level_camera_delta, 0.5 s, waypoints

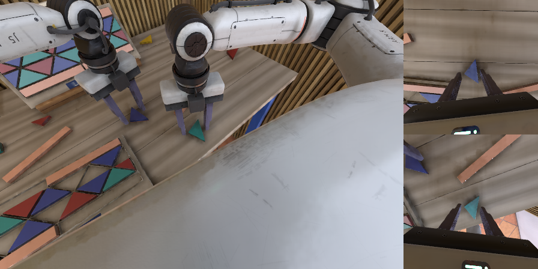R -20 386 258, 0 100 0, 97 0 25, 58. L -216 386 312, 0 100 -1, 61 1 79, 58. Base. Camera 1265, 0 86 52, 100 0 0

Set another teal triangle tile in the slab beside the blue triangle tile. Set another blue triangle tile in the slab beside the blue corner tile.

R500509502500499500500 L498509501500500500500 B500500500
